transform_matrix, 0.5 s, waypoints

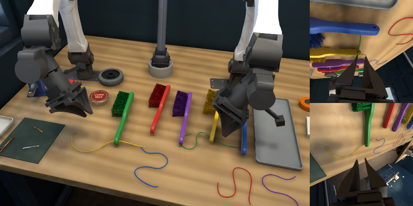R 386 -177 956, 28 51 -82, -15 86 49, 20. L 377 225 911, 7 -50 -86, 96 -19 18, 20. Camera 930 80 1474, -76 -9 -65, -11 99 0
right matrix: -0.950 -0.148 0.275 0.386 0.013 0.861 0.508 -0.177 -0.312 0.486 -0.816 0.956; gripper: 0.020
left matrix: 0.255 0.965 0.066 0.377 0.842 -0.188 -0.505 0.225 -0.475 0.184 -0.861 0.911; gripper: 0.020

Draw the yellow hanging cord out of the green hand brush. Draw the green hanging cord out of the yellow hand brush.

right matrix: -0.708 -0.669 0.225 0.396 -0.490 0.695 0.526 -0.135 -0.508 0.262 -0.820 0.938
